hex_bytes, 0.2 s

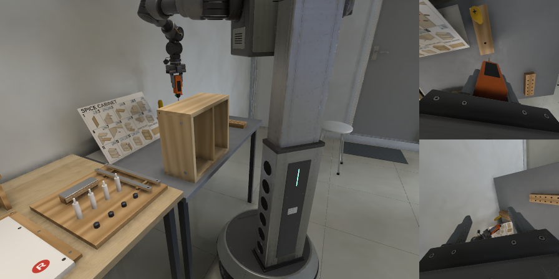R 287 31 1535, -71 58 40, 50 82 -28, 80. L -203 240 1377, 0 100 -1, 79 0 61, 42. Base. Camera 1279, -1 40 91, 100 3 0

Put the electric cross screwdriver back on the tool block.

80080080080080080045B98270B9417FD7F5470B58800800800
